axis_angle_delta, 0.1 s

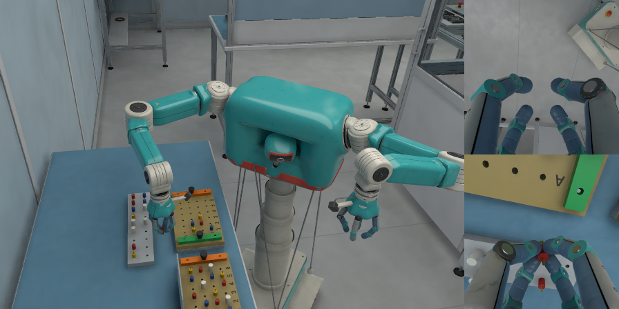R 519 -208 74, 0 0 -100, 100 9 0, 8, tips 0 -10 123, 11 0 123, 0 12 123, -10 0 123. L 418 353 243, 1 0 -100, 0 -100 0, 32, tips 0 22 123, 22 0 123, 0 -23 124, -23 0 123. Base. Camera 1323 415 1045, -74 -36 -56, -46 89 4

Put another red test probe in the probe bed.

right position: -5.1 0.4 0.0; rotation: 0.26 0.95 -0.14 0.4; gripper: 0.0; thumb: 0.0 0.3 -0.2; index: -0.4 0.0 -0.2; middle: 0.0 -0.5 -0.3; ring: 0.5 0.0 -0.3
left position: 0.0 0.0 0.0; gripper: 3.2; thumb: 0.0 0.0 0.0; index: 0.0 0.0 0.0; middle: 0.0 0.0 0.0; ring: 0.0 0.0 0.0
base: 0.0 0.0 0.0
